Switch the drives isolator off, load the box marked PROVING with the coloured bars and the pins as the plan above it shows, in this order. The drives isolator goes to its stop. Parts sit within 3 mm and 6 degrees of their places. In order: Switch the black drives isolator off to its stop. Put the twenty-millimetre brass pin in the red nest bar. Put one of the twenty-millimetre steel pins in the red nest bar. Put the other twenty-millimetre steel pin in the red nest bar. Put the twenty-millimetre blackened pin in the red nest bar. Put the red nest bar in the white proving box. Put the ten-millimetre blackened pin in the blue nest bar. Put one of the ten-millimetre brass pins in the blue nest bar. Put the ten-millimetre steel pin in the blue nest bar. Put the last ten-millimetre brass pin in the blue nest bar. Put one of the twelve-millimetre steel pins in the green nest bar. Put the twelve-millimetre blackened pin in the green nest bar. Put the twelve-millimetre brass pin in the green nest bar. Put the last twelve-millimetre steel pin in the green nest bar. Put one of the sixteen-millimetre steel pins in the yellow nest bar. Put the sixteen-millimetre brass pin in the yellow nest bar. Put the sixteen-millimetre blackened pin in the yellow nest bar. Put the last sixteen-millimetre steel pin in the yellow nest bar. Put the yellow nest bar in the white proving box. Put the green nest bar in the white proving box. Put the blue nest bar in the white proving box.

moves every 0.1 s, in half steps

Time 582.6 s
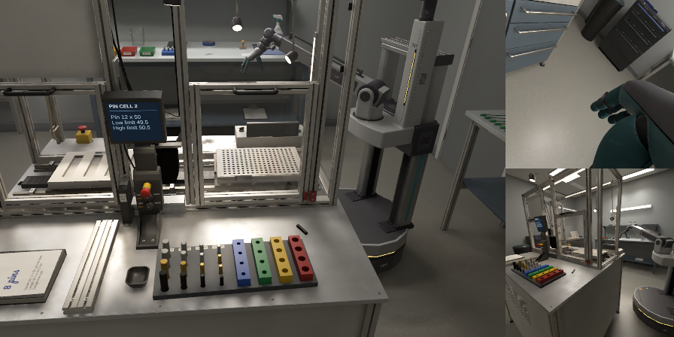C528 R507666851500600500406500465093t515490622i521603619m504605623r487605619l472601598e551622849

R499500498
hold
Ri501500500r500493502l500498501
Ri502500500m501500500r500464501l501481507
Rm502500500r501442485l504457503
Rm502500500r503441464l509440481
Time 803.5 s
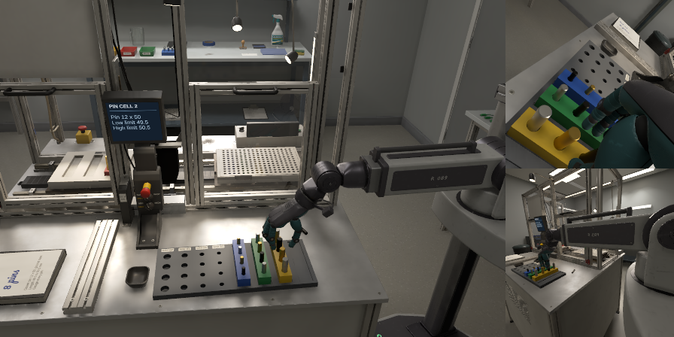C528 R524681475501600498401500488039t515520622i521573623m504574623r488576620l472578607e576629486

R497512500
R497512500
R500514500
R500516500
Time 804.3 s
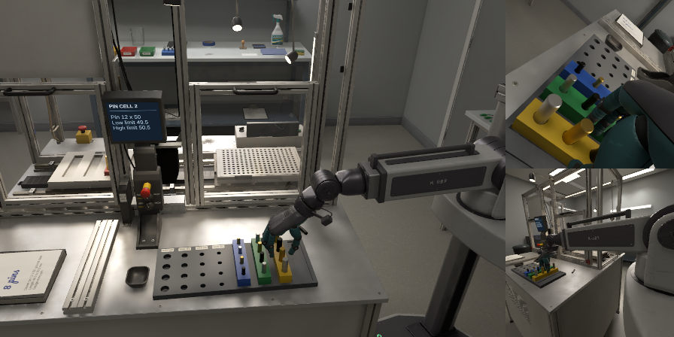C528 R524688475501600498401500488040t515520622i521575623m504575623r488576620l472578607e575635486

R500520500t500502500i500498500m500499500r500498500l501498500
R500520500t500505500i500494500m500495500r500495500l501494501
R497518500t500508500r500495500l500495500
R498512501t500504500i500499500m500495500r500494500l500494500
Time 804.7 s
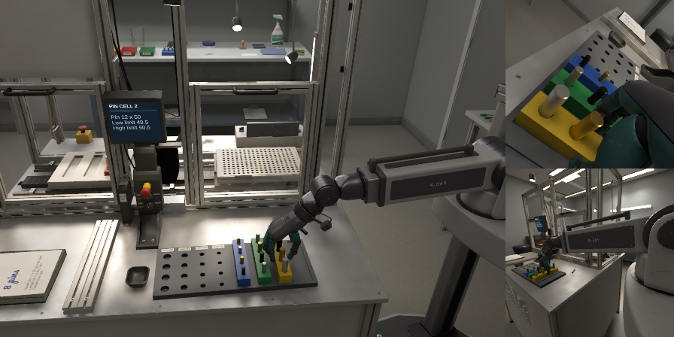C528 R524692475501600498401500488032t515524622i521572623m504572623r488572620l473573608e575638486

Rt500504500m500501500r500494500l500497500
Rt501514496i500489499m500496499r500497499l500496500
Rt503530488i499480496m500491497r500495499l500497500
Rt505541478i499474492m500486495r501492498
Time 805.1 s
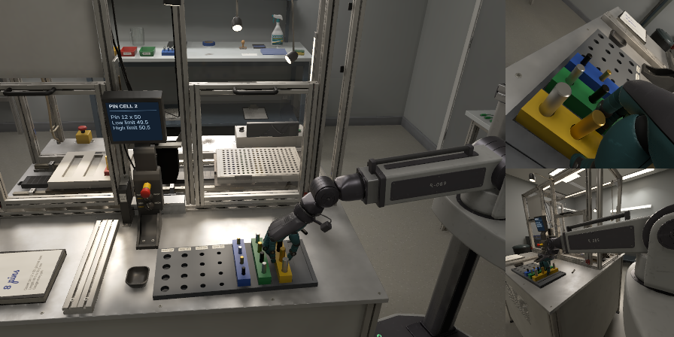C528 R524692475501600498401500488029t516526622i521570623m504571623r487570620l472568608e575638486

R497502500t505539480r501493498
R497502500499502498500m500486496l500497500
Rt504537481i499476493m501487496
Rt504536483i499477494m501488496r500495499
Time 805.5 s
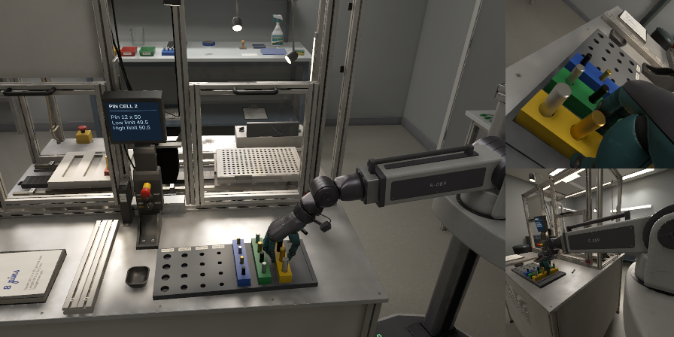C528 R524692475501600498401501489027t516527622i521569623m504570623r488570619l472567608e575638486

Rt503533485i499479495m501489497l500497500
R500500500t503530487i499481495m500490497r500496499
R500486500t502528489i499483496m500491497
R498468501t502525490i500484496m500491497l501499500
R500448500500506500500t502523492i500485497m500492498r500497499
